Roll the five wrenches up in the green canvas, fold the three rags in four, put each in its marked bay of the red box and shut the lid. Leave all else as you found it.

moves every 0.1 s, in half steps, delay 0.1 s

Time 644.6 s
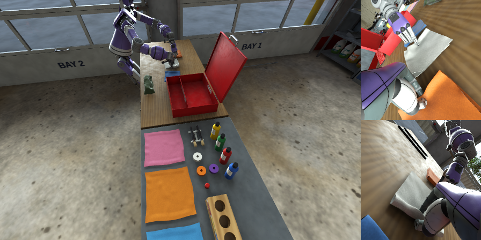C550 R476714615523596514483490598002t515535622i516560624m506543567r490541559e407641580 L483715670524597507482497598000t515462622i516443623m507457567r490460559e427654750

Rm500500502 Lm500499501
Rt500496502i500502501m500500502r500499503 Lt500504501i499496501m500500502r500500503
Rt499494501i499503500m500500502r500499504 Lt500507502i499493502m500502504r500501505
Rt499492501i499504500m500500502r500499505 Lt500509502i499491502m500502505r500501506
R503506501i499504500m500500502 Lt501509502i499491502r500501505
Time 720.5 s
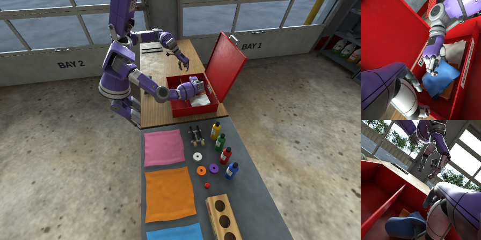C550 R520700516491588547484452586025t516519606i516575607m507543574r490540567e467662440 L506677541504600509410500544020t515478624i515428625m507456574r490460566e447635615

R505514490
R505516490e500498500
R504516488e502496499
R506514487499502498500e498500501
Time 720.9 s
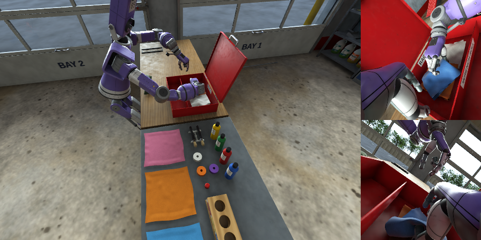C550 R521703514491588547484452586025t516519606i516575607m507543574r490540567e468662441 L506678541504600509410500544020t515478624i515428625m507456574r490460566e447635615

R506514487e499502505
R506516487e501502506
R505512490
R504508488
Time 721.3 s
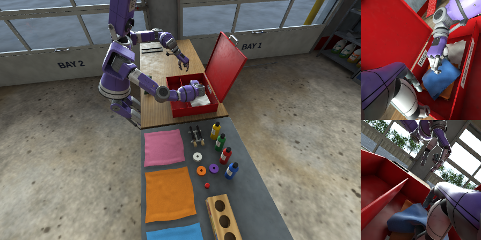C550 R523706511492588547485452587025t516519606i516575607m507543574r490540567e468662442 L505678541504600509410500544020t515478624i515428625m507456574r490460566e447635615

R505504485
R505506485
R504506488
R504506488
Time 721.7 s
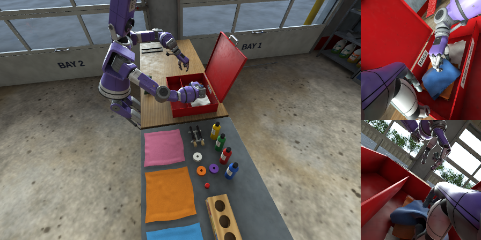C550 R524708508492588547485452587025t516519606i516575607m507543574r490540567e468662442 L505677541504600509410500544020t515478624i515428625m507456574r490460566e447635615

R504502488
R503500486
R501500486
R501500486
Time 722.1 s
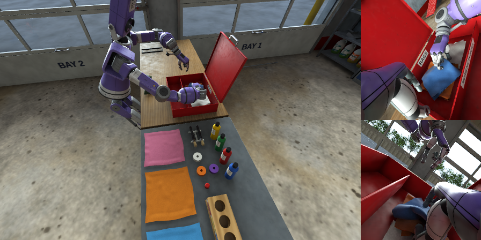C550 R525709505492588547485452587025t516519606i516575607m507543574r490540567e468662442 L506677541504600509410500544020t515478624i515428625m507456574r490460566e447635615

R503500486
R503500486
R502500487
R502498485
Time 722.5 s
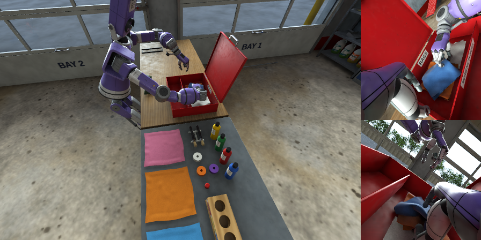C550 R525709502492588547485453587025t516519606i516575607m507543574r490540567e468661442 L506677541504600509410500544020t515478624i515428625m507456574r490460566e447635615

R501494483
R500488481
R500486481
R500486481
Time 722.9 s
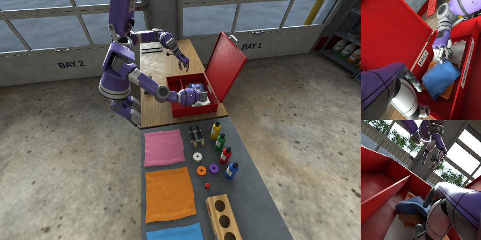C550 R526707499492588547485453587025t516519606i516575607m507543574r490540567e468660440 L506677541504600509410500544020t515478624i515428625m507456574r490460566e447635615

R499486482
R499484482
R494476478497500499500
R487466475495500499500
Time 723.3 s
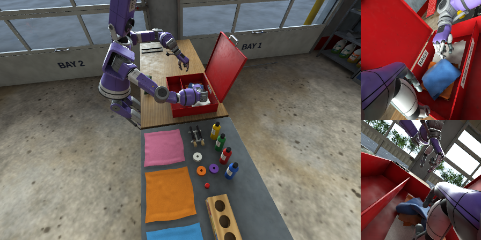C550 R526704494492588547485453587025t516519606i516575607m507543574r490540567e467659437 L506677541504600509410500544020t515478624i515428625m507456574r490460566e447635615

R485462474493500500500e485478455
R485464474493500500500
R485462474490500499500
R486464476492500498500
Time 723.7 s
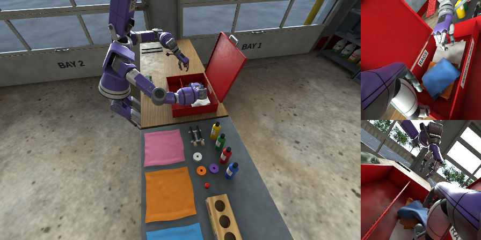C550 R523696489493590542485457589025t516519606i516575607m507543574r490540567e464655428 L505678541504600509410500544020t515478624i515428625m507456574r490460566e447635615

R492478486
hold
hold
hold
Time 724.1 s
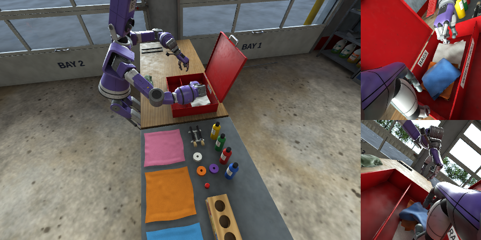C550 R521691485494592539484461591025t516519606i516575607m507543574r490540567e462652423 L505677541504600509410500544020t515478624i515428625m507456574r490460566e447635615

R504514511502508499500
R508528521505518497500
R508534525507520496500
R509532527507522496500
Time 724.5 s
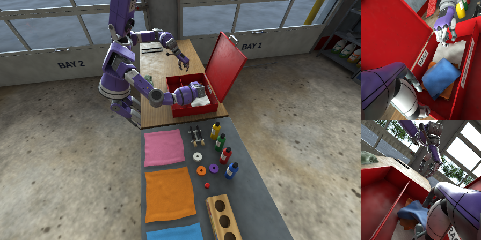C550 R522694488497591540490459591025t516519606i516575607m507543574r490540567e461655423 L505677541504600509410500544020t515478624i515428625m507456574r490460566e447635615

R509532527507522496500
R508532525507520496500
R509534527507522496500
R509530527507520496500e486518499
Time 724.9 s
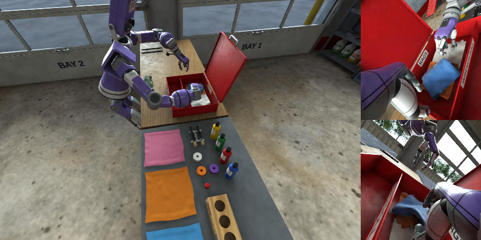C550 R524700493506590544501456590025t516519606i516575607m507543574r490540567e457660423 L505677541504600509410500544020t515478624i515428625m507456574r490460566e447635615

R506522522502512496500
R504518519
R501512518
R502512515
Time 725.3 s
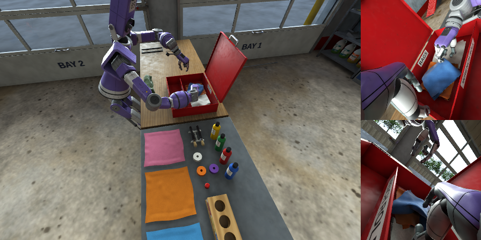C550 R526707499513588546511453587025t516519606i516575607m507543574r490540567e456663424 L505677541504600509410500544020t515478624i515428625m507456574r490460566e447635615

R502512515
R502512515
R503506517
R503502517
